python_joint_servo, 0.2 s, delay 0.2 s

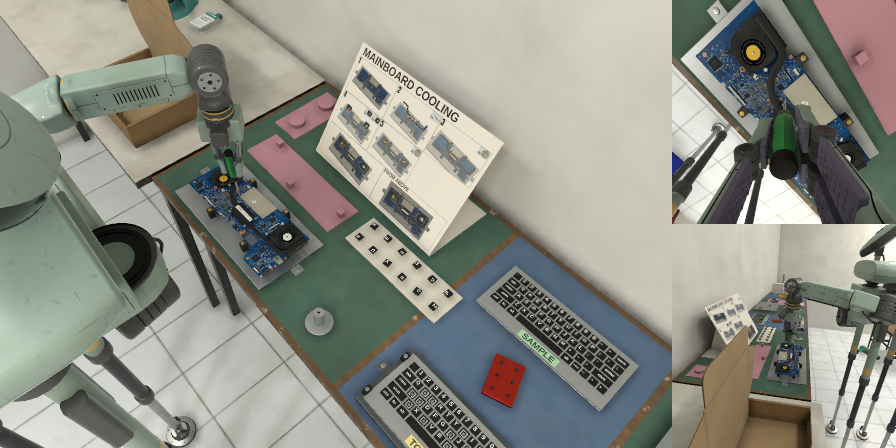R joints -100 110 73 122 64 93 -79, 535 208 155, 0 -1 -100, 80 -60 0, 20. Torso joints 616. Base. Camera 223 -519 974, 38 45 -81, 77 -64 0
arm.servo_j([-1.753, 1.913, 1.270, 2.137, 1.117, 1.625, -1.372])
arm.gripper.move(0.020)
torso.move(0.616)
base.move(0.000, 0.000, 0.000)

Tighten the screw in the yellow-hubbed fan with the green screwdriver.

arm.servo_j([-1.782, 1.933, 1.311, 2.073, 1.127, 1.615, -2.212])
arm.gripper.move(0.000)
